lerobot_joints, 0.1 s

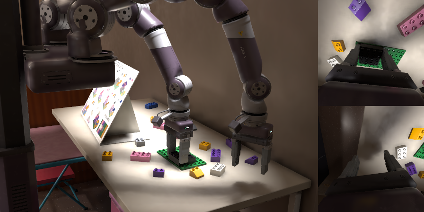R joints 35 59 22 77 0 22 -60, 417 -440 70, 1 0 -100, -43 90 0, 72. L joints -57 75 13 61 0 30 58, 321 -219 32, 0 0 -100, -1 100 0, 62. Torso joints 836. Base. Camera -235 -1084 481, 47 84 -27, 87 -48 2
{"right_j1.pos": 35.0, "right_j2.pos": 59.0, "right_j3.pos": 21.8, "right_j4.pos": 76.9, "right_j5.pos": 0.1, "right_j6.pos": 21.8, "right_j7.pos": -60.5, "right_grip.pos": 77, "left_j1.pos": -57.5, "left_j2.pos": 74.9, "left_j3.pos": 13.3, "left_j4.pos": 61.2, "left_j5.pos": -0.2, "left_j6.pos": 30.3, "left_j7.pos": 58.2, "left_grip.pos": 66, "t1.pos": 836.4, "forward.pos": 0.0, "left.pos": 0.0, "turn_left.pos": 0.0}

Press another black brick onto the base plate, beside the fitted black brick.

{"right_j1.pos": 35.1, "right_j2.pos": 59.1, "right_j3.pos": 21.7, "right_j4.pos": 76.7, "right_j5.pos": 0.2, "right_j6.pos": 22.0, "right_j7.pos": -60.5, "right_grip.pos": 77, "left_j1.pos": -57.5, "left_j2.pos": 75.4, "left_j3.pos": 13.2, "left_j4.pos": 60.7, "left_j5.pos": -0.2, "left_j6.pos": 30.3, "left_j7.pos": 58.2, "left_grip.pos": 56, "t1.pos": 836.2, "forward.pos": -0.1, "left.pos": 0.0, "turn_left.pos": 0.0}
